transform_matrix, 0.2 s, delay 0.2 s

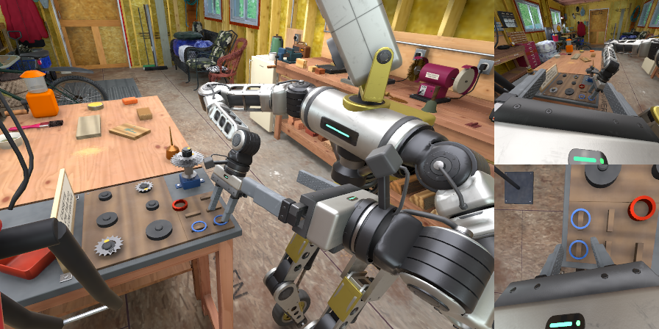R 362 -132 44, 44 10 -89, 23 -97 0, 52. L 374 155 324, 23 -97 -7, -94 -20 -27, 110. Base. Camera 573 421 549, -41 -76 -51, -89 46 2
right matrix: 0.868 0.233 0.439 0.362 0.209 -0.973 0.102 -0.132 0.451 0.003 -0.893 0.044; gripper: 0.052
left matrix: -0.251 -0.940 0.230 0.374 -0.128 -0.203 -0.971 0.155 0.959 -0.273 -0.070 0.324; gripper: 0.110
base: 0.000 0.000 0.000

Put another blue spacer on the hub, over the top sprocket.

right matrix: 0.869 0.225 0.440 0.362 0.202 -0.974 0.099 -0.132 0.451 0.002 -0.893 0.037
